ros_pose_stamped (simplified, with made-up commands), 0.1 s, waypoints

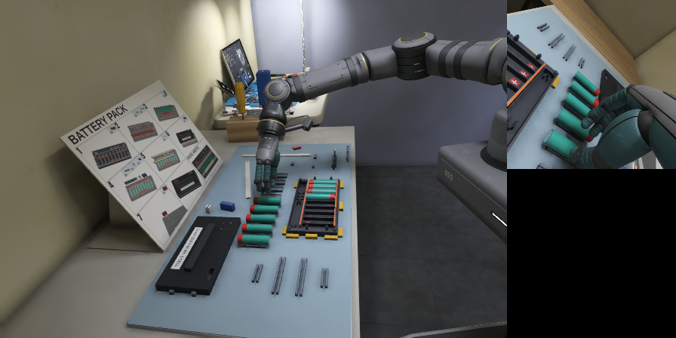R 525 -164 60, 7 11 -99, 46 88 13, 23, tips 12 21 105, 18 57 106, 3 57 105. Base. Camera 554 582 481, 0 -89 -45, -99 6 -12
pose: {position: {x: 0.5248, y: -0.1637, z: 0.0604}, orientation: {x: 0.240, y: 0.969, z: 0.063, w: 0.018}}
gripper: {position: 0.0235}
thumb: {thumb_x: 0.0122, thumb_y: 0.0212, thumb_z: 0.1046}
index: {index_x: 0.0177, index_y: 0.0572, index_z: 0.1058}
middle: {middle_x: 0.0034, middle_y: 0.0572, middle_z: 0.1054}
base: {forward: 0.0000, left: 0.0000, turn_left: 0.000}

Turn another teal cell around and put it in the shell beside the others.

pose: {position: {x: 0.5331, y: -0.1632, z: 0.0539}, orientation: {x: 0.142, y: 0.988, z: 0.060, w: 0.010}}
thumb: {thumb_x: 0.0123, thumb_y: 0.0217, thumb_z: 0.1047}
index: {index_x: 0.0177, index_y: 0.0579, index_z: 0.1057}
middle: {middle_x: 0.0034, middle_y: 0.0577, middle_z: 0.1052}
base: {forward: 0.0007, left: -0.0007, turn_left: 0.000}
